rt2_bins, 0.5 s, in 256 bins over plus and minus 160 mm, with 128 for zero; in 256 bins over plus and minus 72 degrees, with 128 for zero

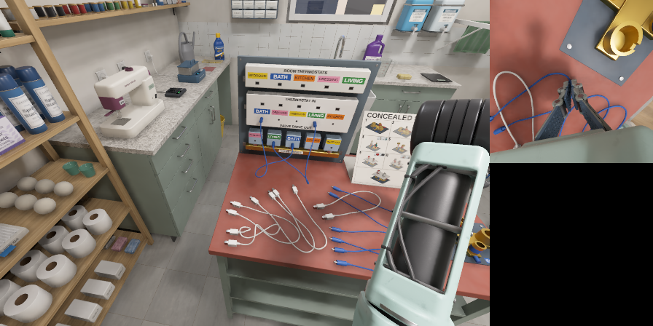R 500 -327 21, 0 0 -100, -71 -71 0, 3. Base. Camera 4 149 636, 76 13 -64, 17 -99 0

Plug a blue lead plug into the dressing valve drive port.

0 132 135 168 126 125 128 255 128 128 128
